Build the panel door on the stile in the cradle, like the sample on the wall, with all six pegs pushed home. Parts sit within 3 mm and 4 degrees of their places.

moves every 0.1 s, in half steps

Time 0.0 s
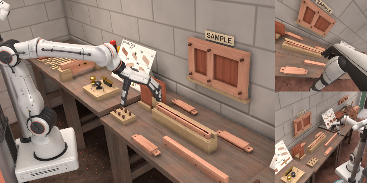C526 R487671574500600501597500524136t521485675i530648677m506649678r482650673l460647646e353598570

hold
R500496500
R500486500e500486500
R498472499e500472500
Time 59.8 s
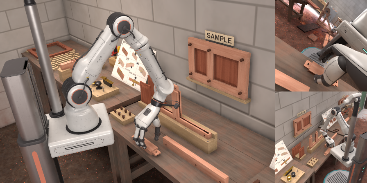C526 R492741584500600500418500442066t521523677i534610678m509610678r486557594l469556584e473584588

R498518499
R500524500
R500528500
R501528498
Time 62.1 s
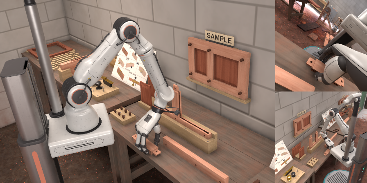C526 R492750584500600500418500442044t521533676i534598678m509599678r486558591l470556582e479591591

R498494499t502529493i498485497m500485495r500500496l501501497
R498488499r500500496l501501497
R499472497r500501496l500501497
R499452497r500501496l500500497
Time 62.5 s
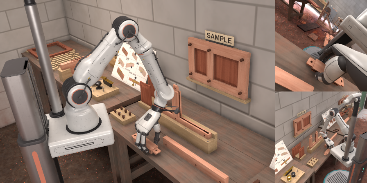C526 R492749584500600500418500442043t521534676i533598678m509599678r486557587l470557578e477589590

R517436491507494492500r499501496l500501497
R546426481517486480500
R569426469524478468500m499485495r499501497l500501497
R581434464526474460500
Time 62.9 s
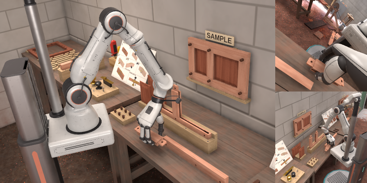C526 R500735582510599509423514437043t521534676i533598678m509599678r486558582l469559575e464575580

R586442464525472457500
R582450467523472458500r500502498l500501499
R575456470519474460500
R569460473516478461500
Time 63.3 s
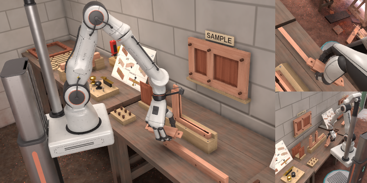C526 R522721575537586534450550429043t521534676i533598678m509599678r486560580l469560572e450566570

R567460477514480460500
R560464480509480461500
R557466482506480462500
R554468487505484464500
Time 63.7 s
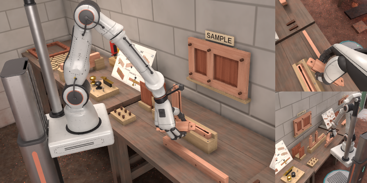C526 R536713572553570548479566428043t521534676i533598678m509599678r486560579l469560572e444564565

R551468488503486463500
R547468491501486463500
R544470491498488464500
R543470493496490463500
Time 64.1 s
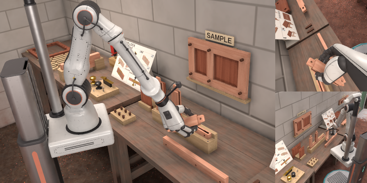C526 R548705571564553555505569428043t521534676i533598678m509599678r486560579l469560572e444564563

R538472494493492464500
R536472498492492465500
R534472501491492467500
R530474504491494467500
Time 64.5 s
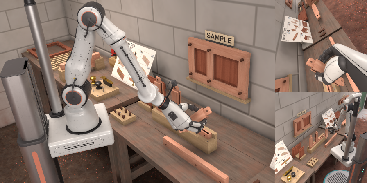C526 R555699570571540557525561425043t521534676i533598678m509599678r486560579l469560572e449566562

R526474506491496467500
R523476509489496468500
R520476509489496468500t504528493r500501500
R516476509489498471500
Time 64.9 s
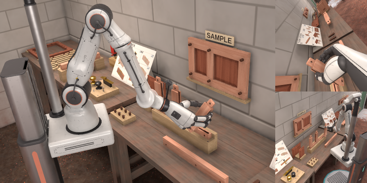C526 R562692572577526558543545422043t521534676i533598678m509599678r486561579l469560572e456569563

R510476511489498471500
R506478513488498470500
R504480514488498470500
R502482513488498472500
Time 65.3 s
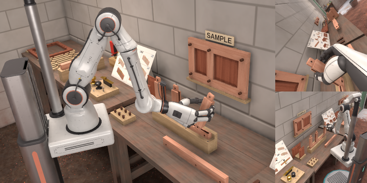C526 R564687574581515557552526419043t521534676i533598678m509599678r486561580l469560572e465574564

R501486514488498472500
R498490515488498472500
R497498517489498475500
R496508514490498478500
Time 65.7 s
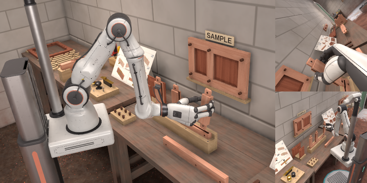C526 R564685577582507557556510418043t521534676i533598678m509598678r486561580l469560572e475582567

R497516510494498483500
R497522505
R499516502
R498508499501500498500
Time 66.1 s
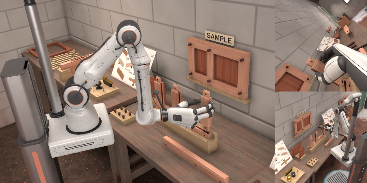C526 R564688579582501558558501418043t521534676i533598678m509598678r486561580l469560572e483589568

hold
hold
hold
R497500501500502500500
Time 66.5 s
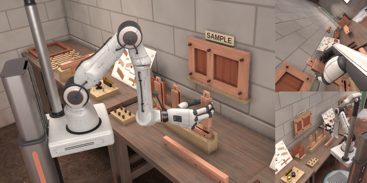C526 R564689579582501558558500418043t521534676i533598678m509598678r486561580l469560572e483590568

R497502501500504500500
R497504501503504499500
R499504502
R499506502500502500500
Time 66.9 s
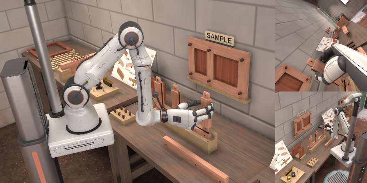C526 R564690579583500556556501417043t521534676i533598678m509598678r486561580l469560572e484591569

R498510499
R498514499
R498512499
R498506499
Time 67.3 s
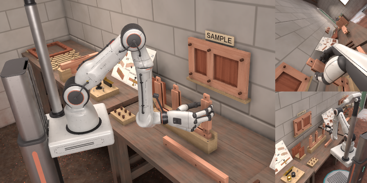C526 R564693579583501555555501417043t521534676i533598678m509598678r486561580l469560572e486594570

hold
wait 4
R496498500
hold
hold
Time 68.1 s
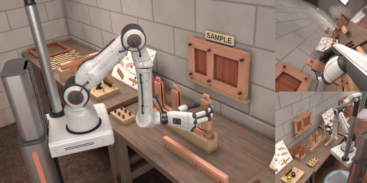C526 R564693579583501555555501417043t521534676i533598678m509598678r486561580l469560572e487594570

hold
R498506499
R498516499
R497522498
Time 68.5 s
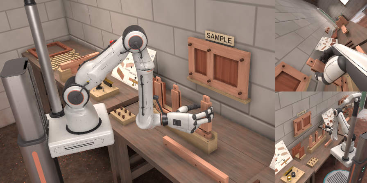C526 R564696579583501555555501417043t521534676i533598678m509598678r486561580l469560572e488596570

R498522499
R498520499
R498514499
hold
